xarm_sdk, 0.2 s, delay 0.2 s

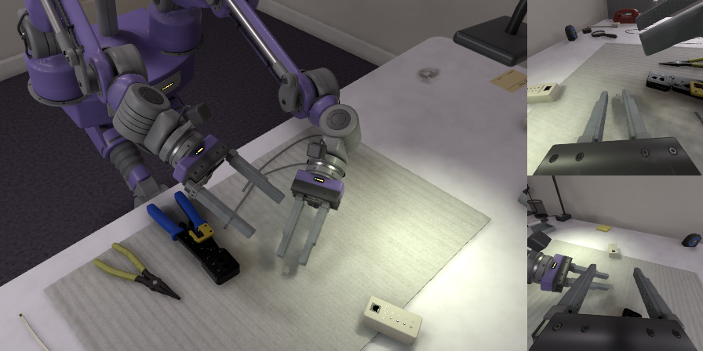R 686 -212 131, 89 23 -40, 24 -97 -1, 70. L 722 -176 34, 35 -84 -42, -92 -39 0, 26. Camera 1064 -558 679, -54 50 -68, 68 73 0
right.set_servo_cartesian([685.8, -211.9, 131.1, -178.0, -66.3, 12.2])
right.set_gripper_position(744)
left.set_servo_cartesian([721.8, -176.4, 33.9, 179.6, -64.9, -66.9])
left.set_gripper_position(278)

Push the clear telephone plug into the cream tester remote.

right.set_servo_cartesian([685.8, -211.8, 131.1, -178.0, -66.3, 12.2])
left.set_servo_cartesian([721.3, -181.3, 28.0, 179.6, -64.9, -66.8])
left.set_gripper_position(235)
